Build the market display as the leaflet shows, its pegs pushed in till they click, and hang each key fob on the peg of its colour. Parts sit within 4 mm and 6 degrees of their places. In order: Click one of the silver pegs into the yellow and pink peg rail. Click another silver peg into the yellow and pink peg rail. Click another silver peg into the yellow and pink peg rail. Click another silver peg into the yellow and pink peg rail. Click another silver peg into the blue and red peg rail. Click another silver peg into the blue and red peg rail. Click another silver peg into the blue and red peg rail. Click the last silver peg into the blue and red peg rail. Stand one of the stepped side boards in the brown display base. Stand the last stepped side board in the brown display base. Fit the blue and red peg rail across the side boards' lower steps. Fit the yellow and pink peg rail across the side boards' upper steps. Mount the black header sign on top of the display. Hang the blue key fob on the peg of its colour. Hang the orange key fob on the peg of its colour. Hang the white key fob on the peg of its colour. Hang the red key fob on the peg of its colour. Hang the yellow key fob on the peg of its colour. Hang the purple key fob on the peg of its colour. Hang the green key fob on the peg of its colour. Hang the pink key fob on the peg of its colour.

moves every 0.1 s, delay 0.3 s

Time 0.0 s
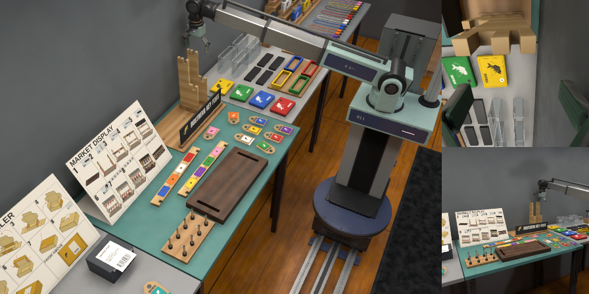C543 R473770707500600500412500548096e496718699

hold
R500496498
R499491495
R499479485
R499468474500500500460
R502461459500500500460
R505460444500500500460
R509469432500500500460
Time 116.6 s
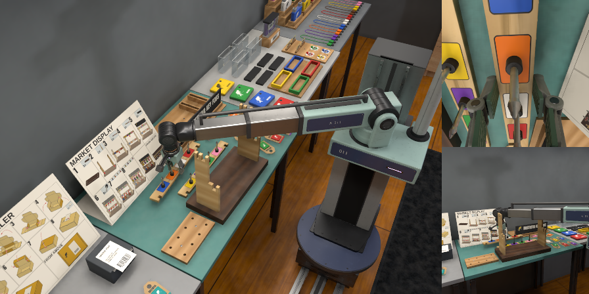C543 R456823563506598516409499542039e477766557

R516429486512502522500
R519429484512502523500
R522429482512502523500
R526430481512502523500
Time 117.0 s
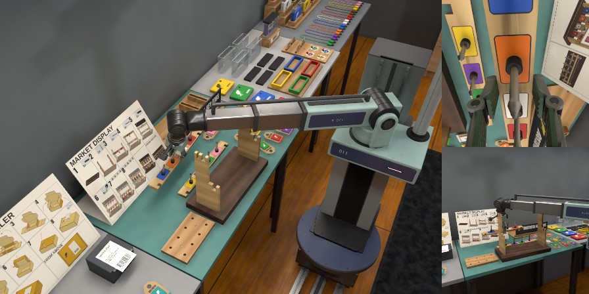C543 R459801560490596525411480542039e489748550

R529432480512503524500
R534435478511503524500
R538439476511503524500
R544446474511503523500
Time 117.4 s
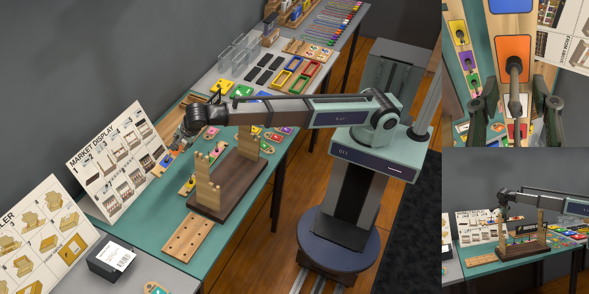C543 R465779555468587538421453539039e507734540

R548453473512503523500
R553462473512503523500
R557471474512503523500
R560482475512502523500
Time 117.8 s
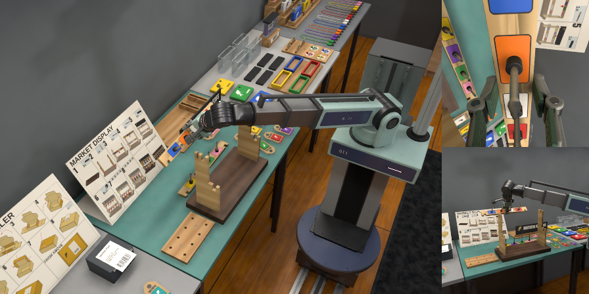C543 R476760548449571549437431535039e528726529

R561493478512502523500
R561508482512502523500
R558522488512502522500
R551539497512502521500
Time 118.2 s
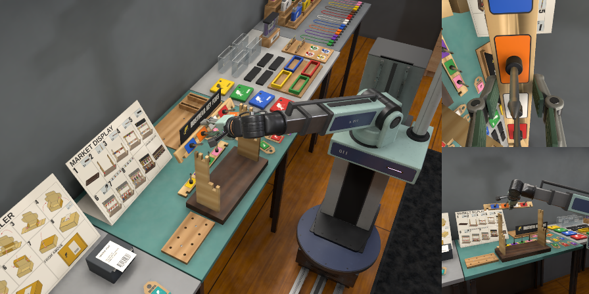C543 R493750539436550558457414526039e551728519

R541552506512501519500
R529563515512500517500
R519567520511499514500
R510564523508499510500
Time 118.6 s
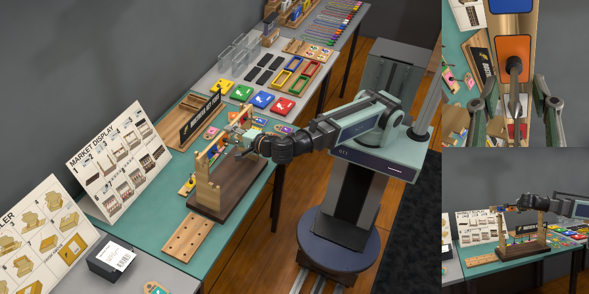C543 R511754535428525565480403515039e572744513

R505558522506499506500
R501545518503499503500
R500533513
R499520508
